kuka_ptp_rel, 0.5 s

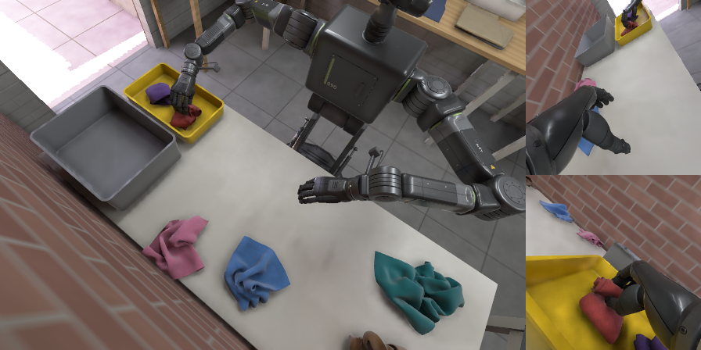R joints 129 118 -141 100 144 -30 -84, 373 -490 47, 47 21 -86, 79 33 52, 10, tips 15 35 124, 21 60 126, 4 59 125, -13 60 122, -28 61 109. L joints 90 57 -81 118 97 -59 -10, 410 133 173, 0 0 -100, -36 93 0, 90, tips 15 6 124, 21 -100 125, 4 -100 125, -13 -99 122, -27 -99 105. Torso joints 265. Base. Camera 764 115 892, -38 -20 -90, -59 80 7

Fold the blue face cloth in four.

R: PTP_REL {A1 -2.65, A2 -1.10, A3 1.94, A4 0.77, A5 -1.09, A6 0.80, A7 1.79}
R: GRIP(24.0)
R: SET_thumb({thumb_x -0.4, thumb_y -4.0, thumb_z -0.2})
R: SET_index({index_x 0.7, index_y 4.8, index_z -0.5})
R: SET_middle({middle_x -0.1, middle_y 5.4, middle_z 0.1})
R: SET_ring({ring_x 0.0, ring_y 5.6, ring_z 0.0})
R: SET_little({little_x 0.0, little_y 6.1, little_z 0.0})
L: GRIP(90.6)
